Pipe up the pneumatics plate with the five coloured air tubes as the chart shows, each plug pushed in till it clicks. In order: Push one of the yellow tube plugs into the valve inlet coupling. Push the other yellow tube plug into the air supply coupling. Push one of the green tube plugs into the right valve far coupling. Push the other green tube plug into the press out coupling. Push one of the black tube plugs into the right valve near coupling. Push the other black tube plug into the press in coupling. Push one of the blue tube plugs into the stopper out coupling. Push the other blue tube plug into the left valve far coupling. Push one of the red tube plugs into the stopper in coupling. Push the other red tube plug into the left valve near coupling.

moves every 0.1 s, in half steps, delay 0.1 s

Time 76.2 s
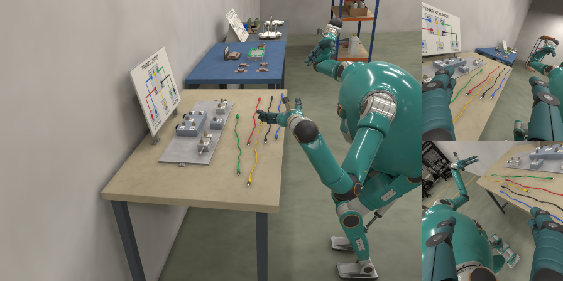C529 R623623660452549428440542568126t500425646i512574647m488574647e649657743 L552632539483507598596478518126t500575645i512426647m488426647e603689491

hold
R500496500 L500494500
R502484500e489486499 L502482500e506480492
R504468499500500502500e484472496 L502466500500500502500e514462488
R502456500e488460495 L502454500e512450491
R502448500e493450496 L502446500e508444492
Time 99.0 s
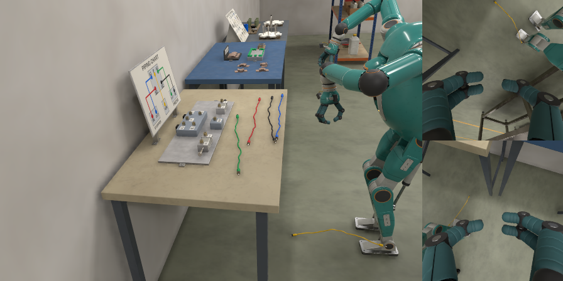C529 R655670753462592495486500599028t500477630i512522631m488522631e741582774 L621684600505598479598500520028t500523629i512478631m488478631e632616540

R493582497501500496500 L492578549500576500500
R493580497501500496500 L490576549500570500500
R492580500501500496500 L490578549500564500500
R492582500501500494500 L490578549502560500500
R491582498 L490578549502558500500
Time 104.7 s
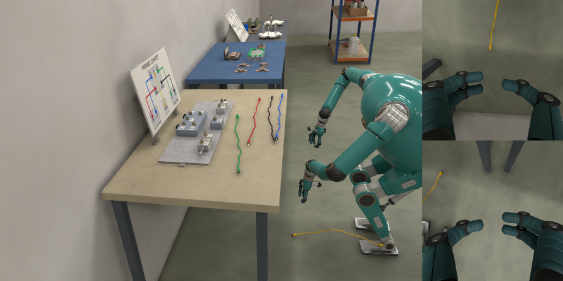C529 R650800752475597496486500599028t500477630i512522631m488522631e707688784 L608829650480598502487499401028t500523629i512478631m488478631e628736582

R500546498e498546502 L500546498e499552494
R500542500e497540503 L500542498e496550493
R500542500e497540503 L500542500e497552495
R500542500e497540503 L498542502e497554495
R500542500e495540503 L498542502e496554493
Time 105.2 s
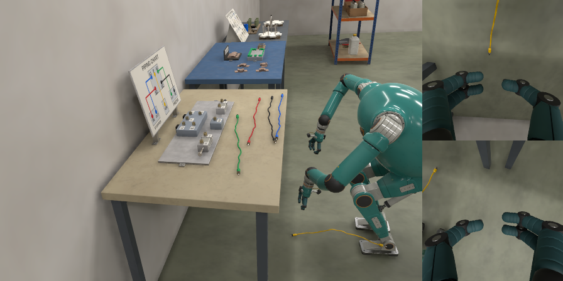C529 R650812752475597496486500599028t500477630i512522631m488522631e706700785 L607842650480598502487499401028t500523629i512478631m488478631e627751581

R498542500e495540503 L500542500e498554492
R498542500e497540503 L500542500e498554492
R500540500e495538503 L498540500e496552493
R500540500e495536503 L498540498e496552493
R498540500500500502500e497538503 L498538500e498554492
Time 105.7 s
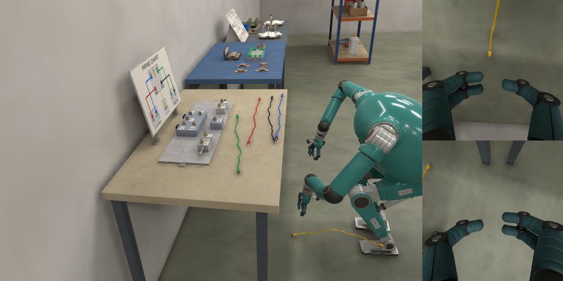C529 R650823752476597496486500599028t500477630i512522631m488522631e704711786 L607853650480598502487499401028t500523629i512478631m488478631e626766580

R500538500e495536503 L500536502502500502500e500556492
R500532500e493528504 L500532500e498552490
R498524500e493522504 L498524500e496546493
R498518500e498518502 L498518500e502534498
R500514498 L498514500e506522499
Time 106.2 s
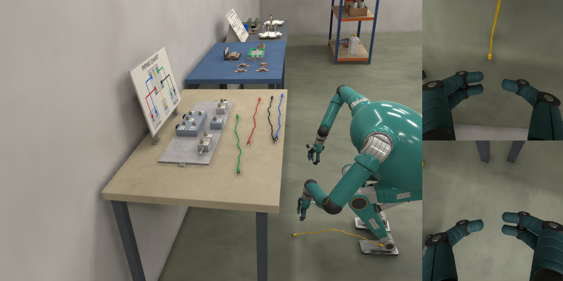C529 R649832752475597497486500599028t500477630i512522631m488522631e703720787 L607861650480598503487500401028t500523629i512478631m488478631e625781577

Le508514500
R500504500e508508500
hold
hold
hold
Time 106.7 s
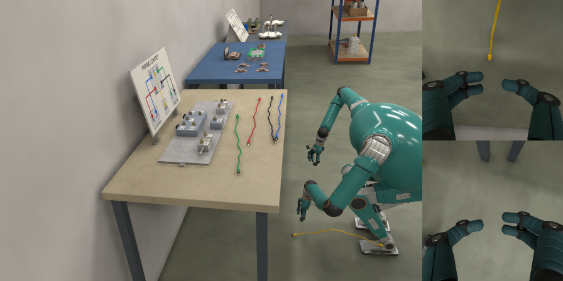C529 R649833752475597497486500599028t500477630i512522631m488522631e703722787 L607862650479598503487500401028t500523629i512478631m488478631e626784577

R500508500e510512498 L500508500e511508502
R500520500e528538496 L502520500e525532501
R500536500e543568492 L502536500e531554501
R500546500e554586486 L500546500e531562501
R498546500e559594479 L498546500e530558504
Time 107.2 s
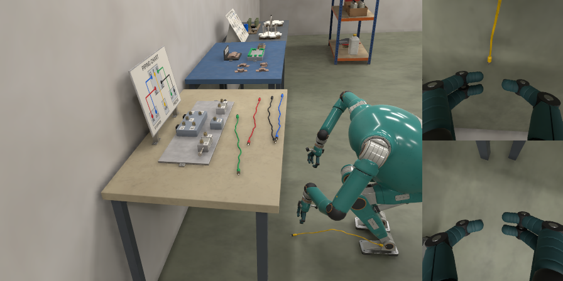C529 R649839752475597496486500599028t500477630i512522631m488522631e709731786 L607868650480598503487500401028t500523629i512478631m488478631e631790577

R498540500500500502500e561592472 L498540500e528552504
R500530500e559586469 L498530500e525546503
R500516500e552570466 L502516500e523532503
R500506500e530540477 Le515512503
R502502500
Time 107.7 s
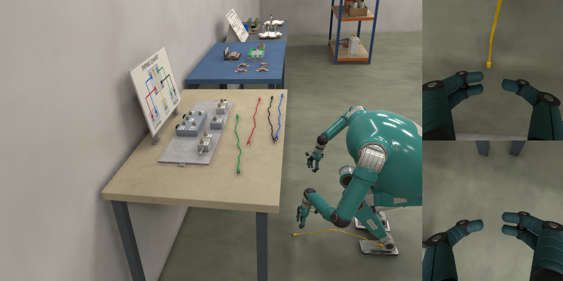C529 R649847752474597496486500599028t500477630i512522631m488522631e724754779 L607876650480598503487500401028t500523629i512478631m488478631e638804578

hold
hold
L497508503499502496500
L493518506498502490500
L486532511496504482500
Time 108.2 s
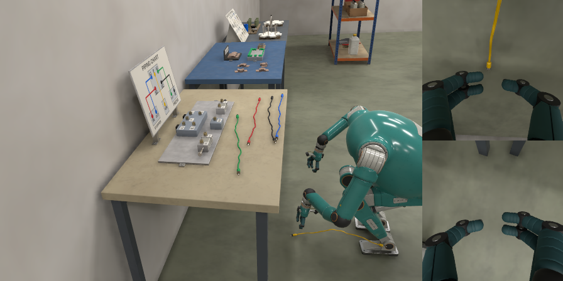C529 R649847752474597496486500599028t500477630i512522631m488522631e726756778 L606878650482598503486500401028t500523629i512478631m488478631e638804578

L483542514495508477500
L483544514494508475500
L484542512497506476500
L490528508498504484500
L493514506498502492500
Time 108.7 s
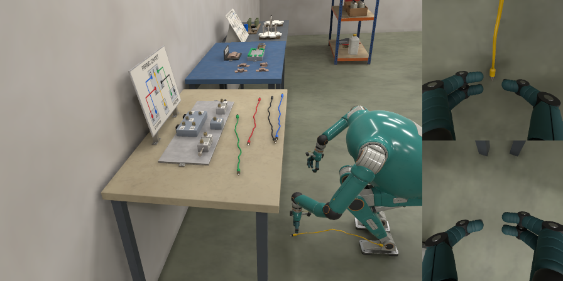C529 R649847752474597496486500599028t500477630i512522631m488522631e726756778 L603889653503600499480500402028t500523629i512478631m488478631e632802591

hold
hold
hold
hold
L500512500499500496500
L500524500498500492500
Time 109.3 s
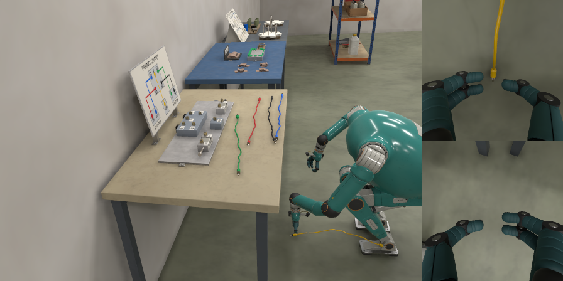C529 R649847752474597496486500599028t500477630i512522631m488522631e726756778 L602890654505600499480500402028t500523629i512478631m488478631e630801594

L498534502498500490500
L498540502497500488500
L500536500498500492500
L500526500
L500520500
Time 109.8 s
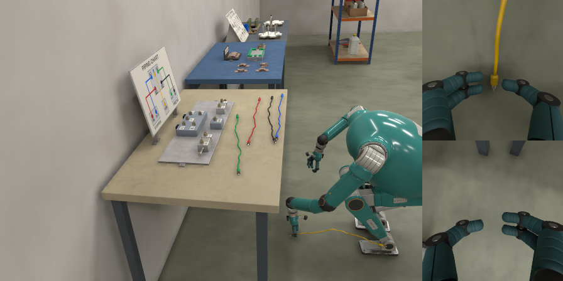C529 R649847752474597496486500599028t500477630i512522631m488522631e726756778 L602899654513599497480499402028t500523629i512478631m488478631e629799604

L500514500
L500508500
hold
hold
hold
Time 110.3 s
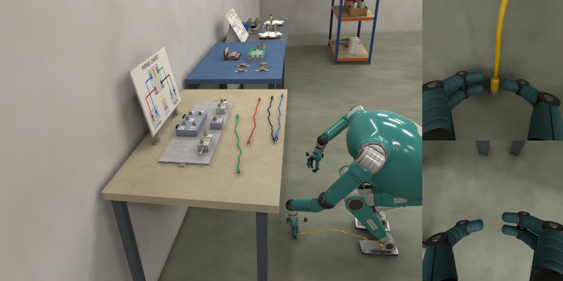C529 R649847752474597496486500599028t500477630i512522631m488522631e726756778 L602902654513599497480500402028t500523629i512478631m488478631e630798608

hold
Lt500496500i500505500m500505500
hold
Li500505500m500505500
Lt500497500i500505500m500505500
Lt500497500i500505500m500505500
Lt500497500i500505500m500505500
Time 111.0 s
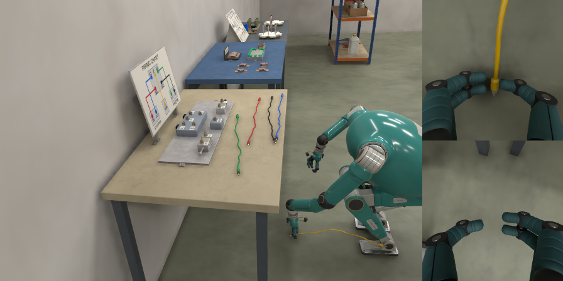C529 R649847752474597496486500599028t500477630i512522631m488522631e726756778 L602902654513599497480499402019t500519630i512483631m488483631e630798608

Lt500496500i500505500m500505500
Lt500496500i500505500m500505500
Lt500496500i500505500m500505500
Lt500496500i500505500m500505500
Lt500501499i500505499m500501499
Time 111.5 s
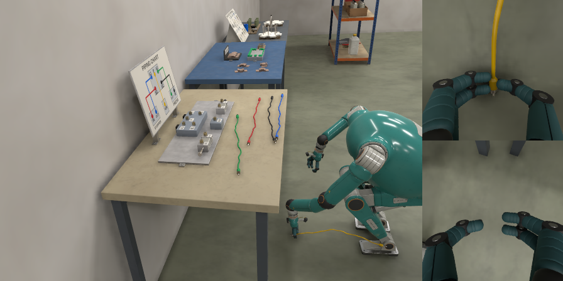C529 R649847752474597496486500599028t500477630i512522631m488522631e726756778 L602902654513599497480499402007t500515630i512491631m488490632e630798608

Lt500495497i500504498m500505497
Lt500486491i500511493m500512493
Lt500481488i500513491m500515491
hold
hold
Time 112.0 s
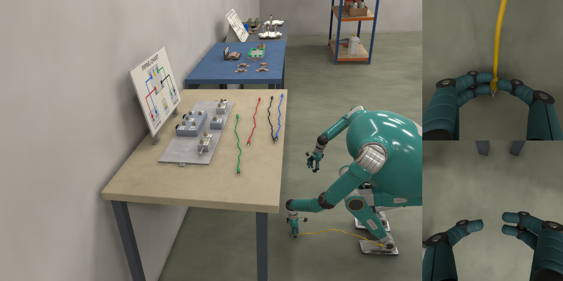C529 R649847752474597496486500599028t500477630i512522631m488522631e726756778 L602902654513599497480499402006t500515631i512493631m488490631e630798608

L500502500i500512492m500516491
Lt500481487
L500502500500500498500t500480486i500512492m500517490
Lt500478484i500514491m500519489
Lt500476481i500515489m500521487
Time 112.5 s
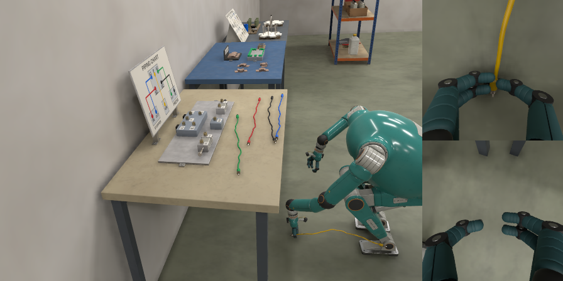C529 R649847752474597496486500599028t500477630i512522631m488522631e726756778 L602902654513599497480499402004t500514631i512496630m488490631e629798608

Lt500475480i500516488m500522486
hold
hold
hold
hold
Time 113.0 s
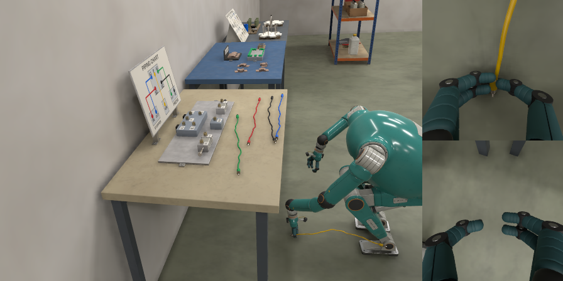C529 R649847752474597496486500599028t500477630i512522631m488522631e726756778 L602902654513599497480499402003t500514632i512497630m488490631e629798608

hold
hold
L502502498
hold
hold
hold
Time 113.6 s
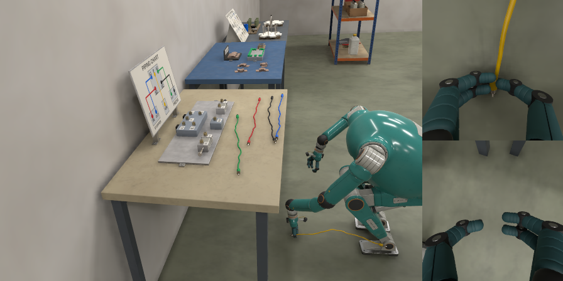C529 R649847752474597496486500599028t500477630i512522631m488522631e726756778 L602902654513599497480500402003t500514632i512497630m488490631e629798608

hold
hold
hold
hold
hold
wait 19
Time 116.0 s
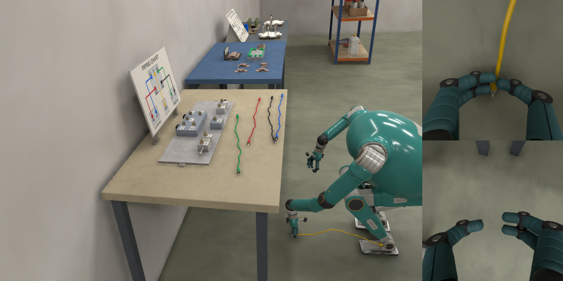C529 R649847752474597496486500599028t500477630i512522631m488522631e726756778 L602902654513599497480500402003t500514632i512497629m488490631e629798608

hold
hold
hold
hold
hold
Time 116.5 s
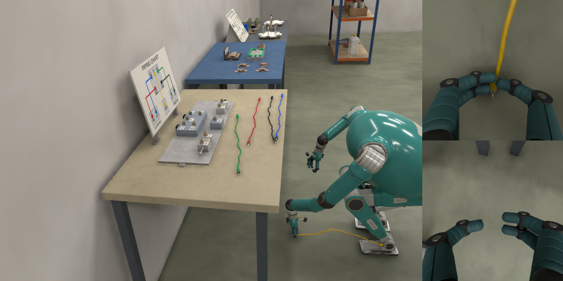C529 R649847752474597496486500599028t500477630i512522631m488522631e726756778 L602902654513599497480500402003t500514632i512498629m488490631e629798608

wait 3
Lt500475480i500514490m500521487
Lt500481486i500508494m500516491
Lt500494493i500494499m500502496
Lt500505498i500484502m500492499
Lt500508498i500484501m500491499
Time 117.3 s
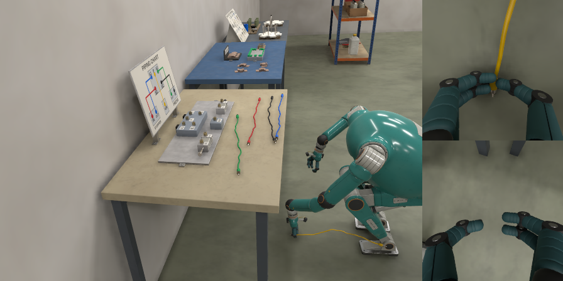C529 R649847752474597496486500599028t500477630i512522631m488522631e726756778 L602902654513599497480499402004t500513632i512496629m488490631e629798608

Lt500510501i500485502m500491500
Lt500505500i500494501m500495501
Lt500501499i500499500m500499500
Lt500499499
Lt500499500i500501500
hold
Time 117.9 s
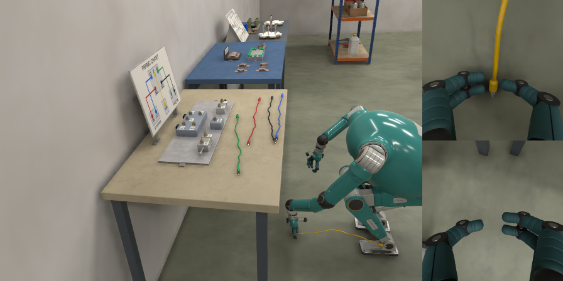C529 R649847752474597496486500599028t500477630i512522631m488522631e726756778 L602902654514599497480499402023t500521629i512481630m488481631e629798608

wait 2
L500502500
L500506498
hold
L500502500
hold
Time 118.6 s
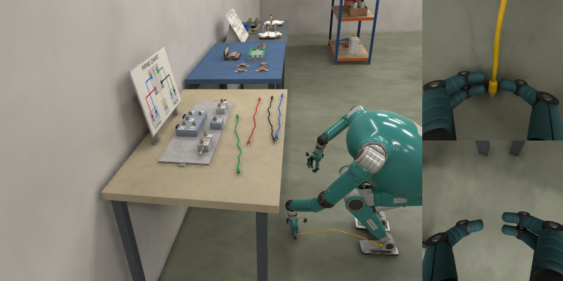C529 R649847752474597496486500599028t500477630i512522631m488522631e726756778 L602903653514599497480499402022t500520630i512481631m488481631e629798609

Lt500495500i500505500m500505500
hold
Li500505500m500505500
Lt500497500i500505500m500505500
Lt500497500i500505500m500505500
Lt500497500i500505500m500505500
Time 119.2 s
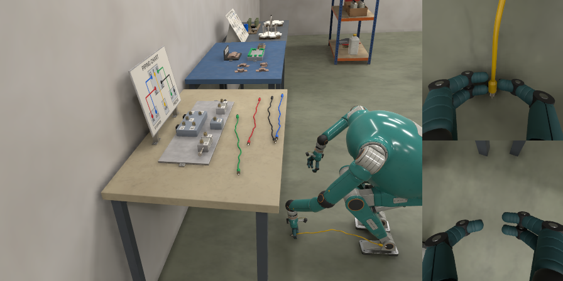C529 R649847752474597496486500599028t500477630i512522631m488522631e726756778 L602903653514599497480499402012t500516630i512486631m488486631e629798609

Lt500502500i500505500m500499500
Lt500502499i500505500
Li500506499m500499499
Li500506499
Li500506500
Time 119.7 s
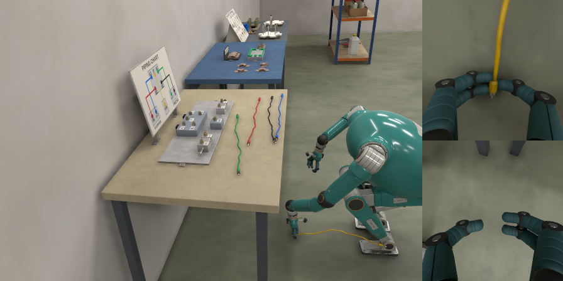C529 R649847752474597496486500599028t500477630i512522631m488522631e726756778 L602903653514599497480499402010t500517630i512493631m488487631e629798609

Li500505500
Lt500494498i500503498m500503499
Lt500485492i500510493m500510495
Lt500481489i500513490m500513493
Lm500513493
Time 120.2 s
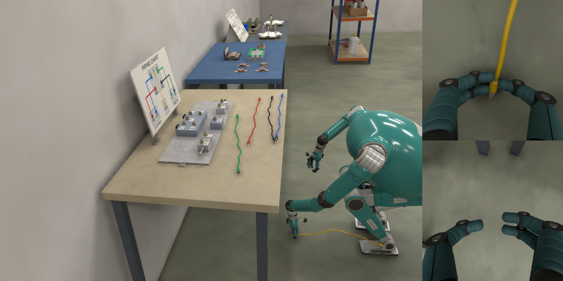C529 R649847752474597496486500599028t500477630i512522631m488522631e726756778 L602903653514599497480499402007t500516629i512495631m488488630e629798609

Lt500484490i500514490m500513493
Lt500483490i500515490
Lt500483489m500514492
Lt500482488i500516489
Lm500515491
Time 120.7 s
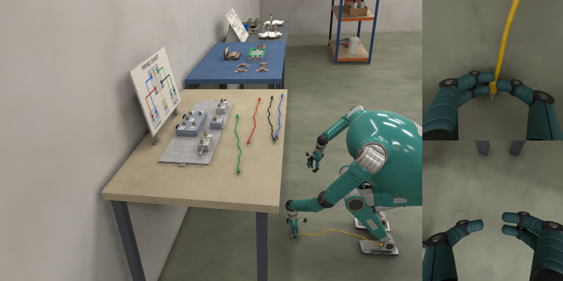C529 R649847752474597496486500599028t500477630i512522631m488522631e726756778 L602903653514599497480499402004t500513629i512495631m488489630e629798609

L500498500t500481487i500517488
L502494500m500516491
L502484498m500516490
L499474496t500480486i500518487m500517490
L498462492500496500500i500519487m500517489
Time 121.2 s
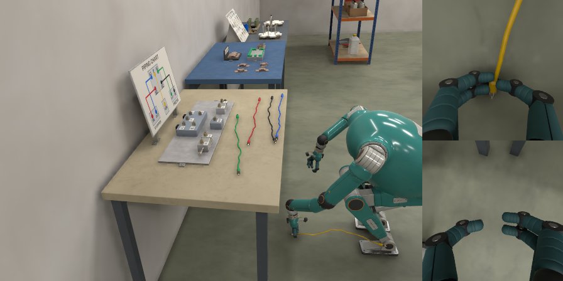C529 R649847752474597496486500599028t500477630i512522631m488522631e726756778 L603901653514599497480499402004t500513629i512495631m488489631e629798607

L499446486502492498500
L498432474502486498500t500478484i500520486m500519488
L498424464499480496500i500520485
L496416456499476496500
L495412450499474494500
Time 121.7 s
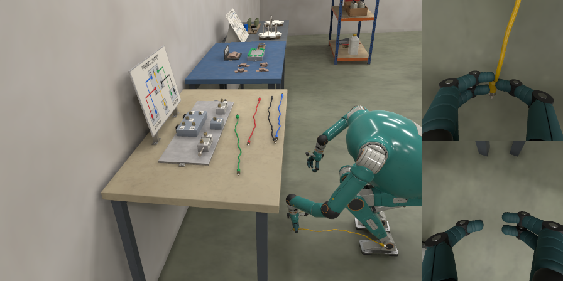C529 R649847752474597496486500599028t500477630i512522631m488522631e726756778 L602885648515599499490500400004t500513629i512495632m488489631e629800589

L498412445501472494500
L497412441501470494500e502488426
L497414439501468494500e503484430
L498422437501464494500
L499426431501462494500
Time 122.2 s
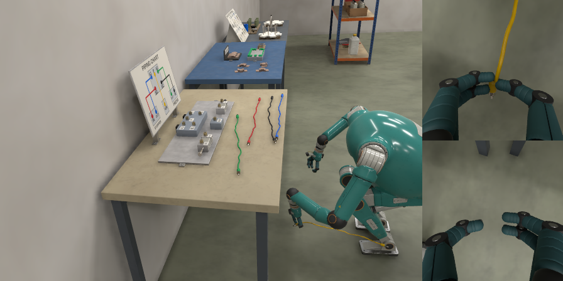C529 R649847752474597496486500599028t500477630i512522631m488522631e726756778 L601861633519598504517501402004t500513629i512495632m488489631e631798568

L498430425501460496500
L499434422501458496500e520472424
L501438424501458496500e513460419
L501442430501462496500e506448419
L501448438501466496500e511452432
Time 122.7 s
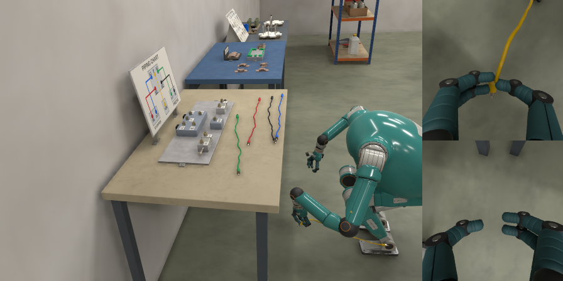C529 R649847752474597496486500599028t500477630i512522631m488522631e726756778 L601841613519597513553501415004t500513629i512495632m488489631e636791548

L500460453501474496500
L501472467502482498500
L500484480500488498500
L500494490
hold
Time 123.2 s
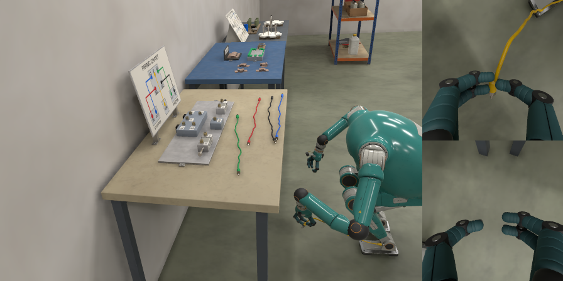C529 R649847752474597496486500599028t500477630i512522631m488522631e726756778 L601831601518597518571500430004t500513629i512495632m488489631e640783536

hold
hold
hold
hold
hold
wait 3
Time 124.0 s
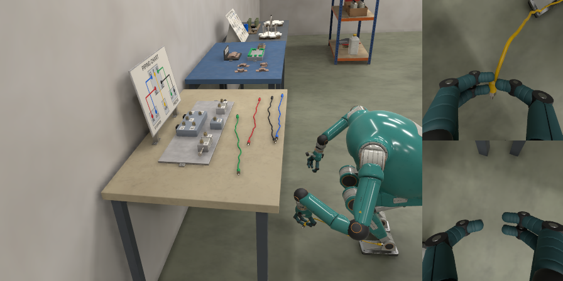C529 R649847752474597496486500599028t500477630i512522631m488522631e726756778 L601831601519597518571499430003t500513629i512495632m488489631e640783536

L500498500
R500494500e505500497 L500494500
R500488500e510502492 L500488500e497484495
R500482500e512498491 L500480500e496476493
R500476500e510492492 L500474500e497474497
R500470500e509484494 L500470500500500500500e499468496
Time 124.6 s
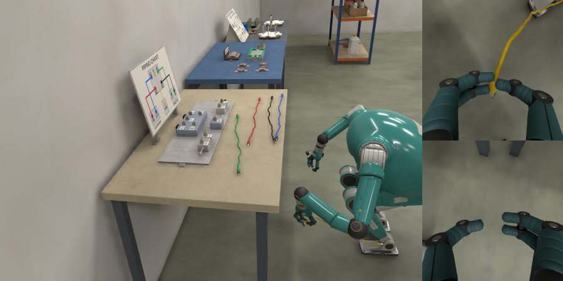C529 R649844752474597496486500599028t500477630i512522631m488522631e728755777 L601828601518597518571500430003t500513629i512495632m488489631e640780535

R500462500e509478494 L500462500e499460496
R498454500e511474493 L500456500e500456498
R498450500e511470493 L500450500e500452498
R500446500e511466493 L500444500e500448498
R500450500e509466494 L498448500500500502500e502448500
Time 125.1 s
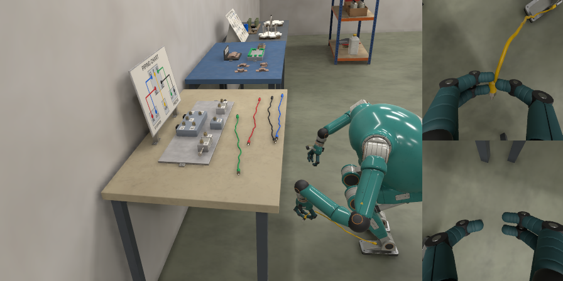C529 R649833752474597496486500599028t500477630i512522631m488522631e730749775 L601817601518597518571500430003t500513629i512495632m488489631e639769534

R498454500500500502500e507466494 L498454500e504450499
R498458500e507468494 L500458500e504452501
R500460500e505470493 L500458500e505454503
R500458500e505468493 L500458500e505454503
R500458500e503468495 L500458500e505452503
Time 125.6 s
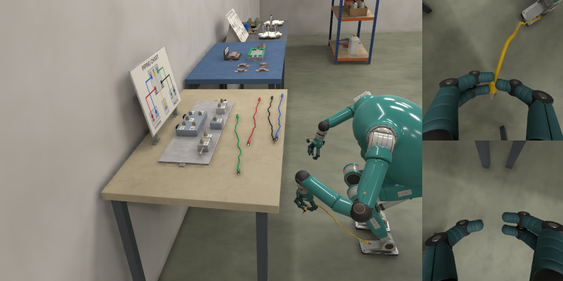C529 R649820752473596496486500599028t500477630i512522631m488522631e732740773 L601803601517597518571501430003t500513629i512495632m488489631e640755535

R500458500e503468493 L500458500e503452503
R498460500e503468493 L498460500e505454503
R500460500e503468493 L498460500e505454503
R500460500e503468493 L500460500e505454503
R500460500e503468493 L500460500e505454503
